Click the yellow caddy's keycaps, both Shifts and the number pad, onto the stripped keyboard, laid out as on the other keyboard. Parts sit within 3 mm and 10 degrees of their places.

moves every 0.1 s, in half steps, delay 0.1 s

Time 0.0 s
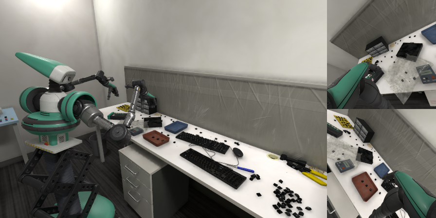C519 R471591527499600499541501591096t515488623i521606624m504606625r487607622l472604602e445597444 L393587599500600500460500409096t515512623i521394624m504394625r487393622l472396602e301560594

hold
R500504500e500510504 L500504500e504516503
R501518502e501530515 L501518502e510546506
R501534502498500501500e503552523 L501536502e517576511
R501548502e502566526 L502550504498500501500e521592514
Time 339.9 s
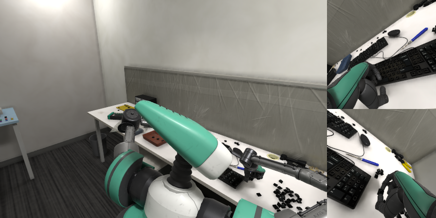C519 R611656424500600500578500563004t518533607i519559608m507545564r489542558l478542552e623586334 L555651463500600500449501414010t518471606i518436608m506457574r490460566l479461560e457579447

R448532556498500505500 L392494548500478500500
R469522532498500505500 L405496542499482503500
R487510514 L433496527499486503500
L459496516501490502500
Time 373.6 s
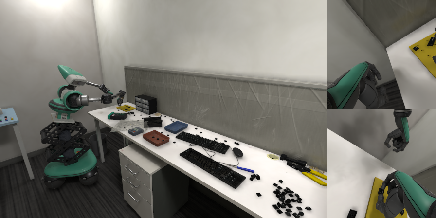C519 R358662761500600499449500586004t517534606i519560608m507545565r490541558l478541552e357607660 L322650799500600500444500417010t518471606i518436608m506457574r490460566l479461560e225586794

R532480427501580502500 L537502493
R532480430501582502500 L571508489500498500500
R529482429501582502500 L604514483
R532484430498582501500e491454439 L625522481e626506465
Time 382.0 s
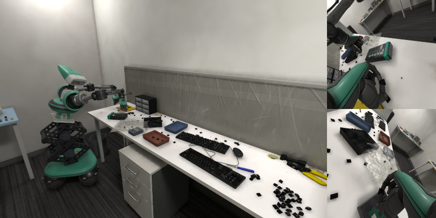C519 R397649678500600500540500408004t518534606i518560607m507545565r490543557l478541552e358588623 L353649736500600500460500592004t518466606i518440608m506455564r490458557l478459552e266603782

hold
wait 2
B500499500
B499496501
B499491501
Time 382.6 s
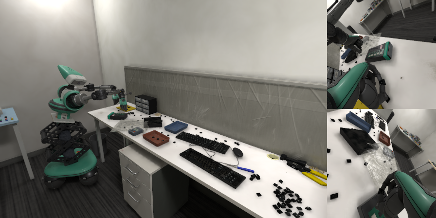C519 R397649678500600500540500408004t518534606i518560607m507545565r490543557l478541552e358588623 L353649736500600500460500592004t518466606i518440608m506455564r490458557l478459552e266603782

B498486502
Rt500503500i501496498 B498481502
B497477502
B497473503
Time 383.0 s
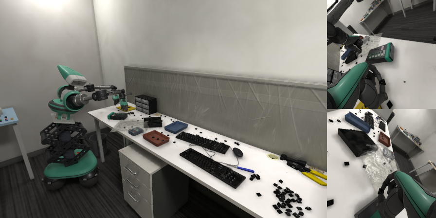C519 R399649674500600500540500409004t518533606i518560607m507545565r490543557l478541552e361588618 L355649732500600500459500591004t518466606i518440608m506455564r490458557l478459552e268603777

B497469504
B496465504
B495461504
B495457504
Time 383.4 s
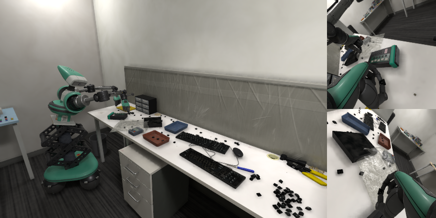C519 R407649663500600500541500409004t518533607i519559607m507545565r490543557l478541552e368588609 L362649721500600500458500591004t518466606i518440608m506455564r490458557l478459552e274603766

B495453505
L502500499 B495450506
B494447506
B494444506
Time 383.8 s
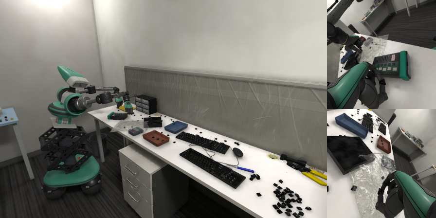C519 R417649649500600500543500410004t518533607i519559607m507545565r490543557l478541552e379588594 L372649705500600500457500590004t518466606i518440608m506455564r490458557l478459552e282603750

B493442506
B493440507
B493438507
Rt500504498i500497499 B493435507
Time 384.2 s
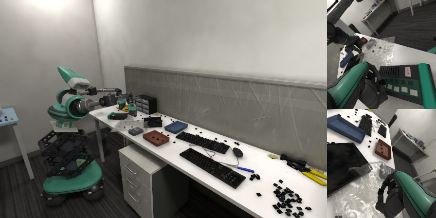C519 R428649633500600500544500410004t518533607i519559607m507545565r490543557l478541552e393588575 L382649689500600500456500590004t518466606i518440608m506455564r490458557l478459552e293603730

B492434507
B492433507
B493432507
B493431508
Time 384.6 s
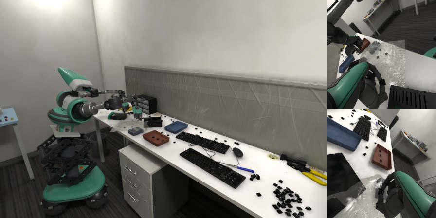C519 R445649610500600500546500411004t517533607i518559607m507545565r490543557l478541552e409588555 L398649665500600500454500589004t518466606i518440608m506455564r490458557l478459552e306603707

R500500500 B492432508
B492432508
B492432507
B493432507
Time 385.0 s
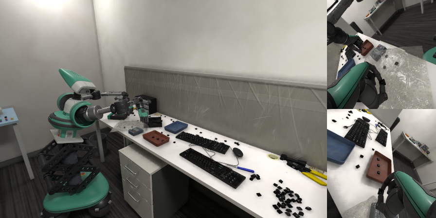C519 R460649592500600500548500412004t517533607i518559607m507545565r490543557l478541552e426588534 L411649647500600500452500588004t518466606i518440608m506455564r490458557l478459552e320603684

B493434507
B493435507
B493437507
B493439507
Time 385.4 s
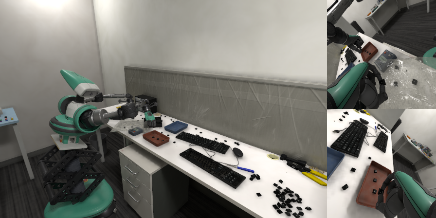C519 R478649571500600500550500414004t517533607i518559607m507545565r490543557l478541552e444588513 L428649624500600500450500586004t518466606i518440608m506455564r490458557l478459552e335603661

B493441507
B493444506
B494446506
Rt501504498 B494449505
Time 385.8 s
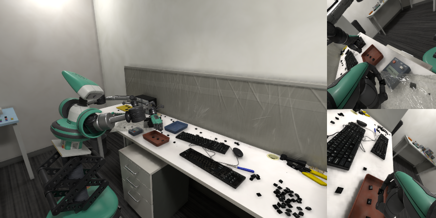C519 R492649554500600500552500415004t517533607i518559607m507545565r490543557l478541552e460588496 L441649606500600500448500585004t518466606i518440608m506455564r490458557l478459552e347603641

B495452505
B495457505
B496460505
B496464504
